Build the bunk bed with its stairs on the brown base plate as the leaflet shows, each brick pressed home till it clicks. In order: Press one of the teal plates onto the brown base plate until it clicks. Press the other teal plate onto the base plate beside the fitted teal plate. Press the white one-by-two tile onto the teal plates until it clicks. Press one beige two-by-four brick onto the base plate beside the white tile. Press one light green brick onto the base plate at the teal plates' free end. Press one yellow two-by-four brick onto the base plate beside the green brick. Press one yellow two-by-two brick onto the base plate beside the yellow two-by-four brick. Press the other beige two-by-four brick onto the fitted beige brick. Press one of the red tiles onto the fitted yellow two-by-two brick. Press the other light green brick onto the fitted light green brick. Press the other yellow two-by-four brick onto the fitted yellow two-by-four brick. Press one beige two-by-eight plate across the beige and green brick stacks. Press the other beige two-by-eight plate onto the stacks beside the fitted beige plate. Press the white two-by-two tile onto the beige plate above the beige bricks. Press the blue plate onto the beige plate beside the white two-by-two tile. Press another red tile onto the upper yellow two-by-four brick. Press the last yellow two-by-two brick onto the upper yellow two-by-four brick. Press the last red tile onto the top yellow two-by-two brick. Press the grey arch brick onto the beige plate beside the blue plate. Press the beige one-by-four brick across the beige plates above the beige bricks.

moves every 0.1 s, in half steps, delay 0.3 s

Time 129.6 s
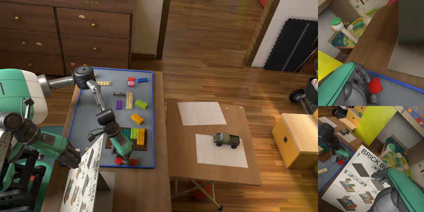C545 R441696377500600501600500503096t515488623i521606624m504606625r487607622l472604602e400702310 L489758418500600500421500561015t517476607i517434608m506457567r490460560l479460554e435724510

L498486499
Lt499492496m500499498r499499499
L499502502
hold
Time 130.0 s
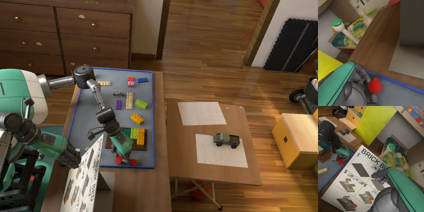C545 R441696377500600501600500503096t515488623i521606624m504606625r487607622l472604602e400702310 L489755418500600500421500561015t518475607i517434608m506456564r491459557l479460552e435722510

L501500503r500498499l500499500
L506488509
L515476518
L526472535
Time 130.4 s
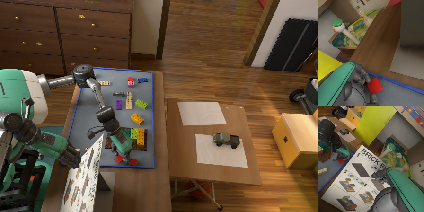C545 R441696377500600501600500503096t515488623i521606624m504606625r487607622l472604602e400702310 L489754418500600500421500561016t518475607i517434608m506455562r490458556l478459551e435722510

L532476543500498500500
L531484542500490500500
L526490535500478500500
L526492535498468499500
